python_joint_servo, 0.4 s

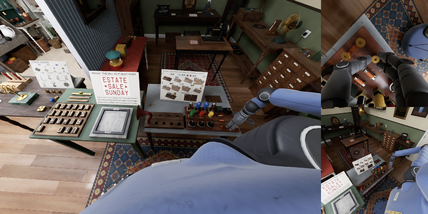R joints 93 108 -127 117 -60 -16 -18, 287 -703 70, 0 1 -100, -40 92 1, 12, tips 0 -18 176, 15 16 178, -15 16 178. Torso joints 846. Base. Head -20 54. Camera 119 -36 875, 55 -19 -81, -34 -94 -1
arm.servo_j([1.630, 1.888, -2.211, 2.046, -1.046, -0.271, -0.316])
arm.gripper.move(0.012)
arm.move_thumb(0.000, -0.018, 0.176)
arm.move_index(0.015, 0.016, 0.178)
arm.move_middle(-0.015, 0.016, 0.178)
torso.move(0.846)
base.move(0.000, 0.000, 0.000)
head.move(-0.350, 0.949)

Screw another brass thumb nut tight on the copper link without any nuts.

arm.servo_j([1.690, 1.908, -2.245, 2.048, -1.076, -0.286, 0.480])
arm.gripper.move(0.000)
arm.move_thumb(0.000, -0.012, 0.174)
arm.move_index(0.015, 0.013, 0.176)
arm.move_middle(-0.015, 0.011, 0.176)
